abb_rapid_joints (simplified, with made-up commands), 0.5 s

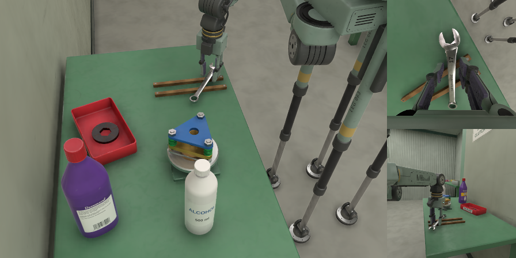R joints 106 105 -77 141 -71 86 170, 474 -155 32, 0 0 -100, -72 69 0, 34. Torso joints 511. Base. Camera 847 765 816, -22 -64 -73, -95 31 2
MoveAbsJ [105.7,104.9,-77.0,141.1,-70.6,86.4,170.1], v10, fine, tool0;
g_MoveTo 34.2;
Set_torso [511.3];
Set_base [0.0,0.0,0.0];

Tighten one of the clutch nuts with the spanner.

MoveAbsJ [106.1,106.7,-68.7,138.0,-63.2,91.1,167.4], v100, fine, tool0;
g_MoveTo 50.3;
Set_torso [510.4];
Set_base [0.0,0.2,0.0];
